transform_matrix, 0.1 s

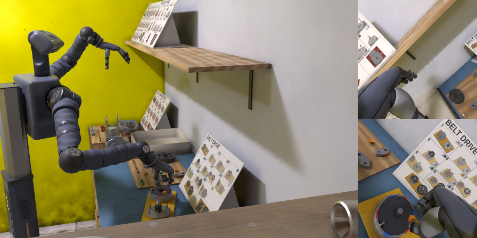R 395 -474 887, 1 -1 -100, 99 -16 2, 15, tips 15 25 125, 15 68 126, 7 42 72, -10 42 64, -21 39 58. L 469 71 1373, 25 -6 -97, -85 46 -24, 96, tips 15 12 123, 21 -106 124, 4 -106 125, -13 -107 122, -28 -104 102. Camera -460 -1789 1609, 56 79 -26, 81 -58 -1
right matrix: 0.161 0.987 0.013 0.395 0.987 -0.161 -0.013 -0.474 -0.011 0.015 -1.000 0.887; gripper: 0.015; thumb: 0.015 0.025 0.125; index: 0.015 0.068 0.126; middle: 0.007 0.042 0.072; ring: -0.010 0.042 0.064; little: -0.021 0.039 0.058
left matrix: -0.459 -0.853 0.247 0.469 -0.886 0.461 -0.055 0.071 -0.067 -0.244 -0.967 1.373; gripper: 0.096; thumb: 0.015 0.012 0.123; index: 0.021 -0.106 0.124; middle: 0.004 -0.106 0.125; ring: -0.013 -0.107 0.122; little: -0.028 -0.104 0.102

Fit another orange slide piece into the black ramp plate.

right matrix: 0.204 0.979 0.012 0.424 0.979 -0.204 -0.014 -0.453 -0.011 0.015 -1.000 0.907; middle: 0.007 0.042 0.073; ring: -0.010 0.041 0.065; little: -0.021 0.039 0.060
left matrix: -0.459 -0.853 0.247 0.469 -0.886 0.461 -0.055 0.071 -0.066 -0.244 -0.967 1.373
